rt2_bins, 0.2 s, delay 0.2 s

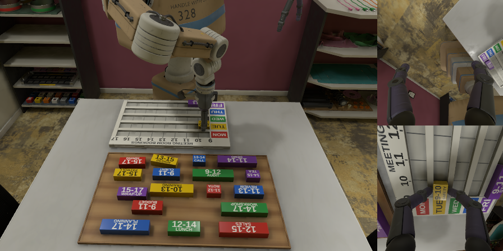R 285 -179 36, -6 7 -100, -65 75 9, 30, tips 0 -24 146, 0 23 146. L 339 242 292, 0 0 -100, 0 -100 0, 126, tips 0 75 146, 0 -74 147. Base. Camera 772 -804 661, -52 58 -63, 75 67 0

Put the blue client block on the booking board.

0 128 128 129 128 128 128 184 128 127 128 128 128 128 128 128 128 128 128 128 0 128 128 128 128 128 128 128 128 128
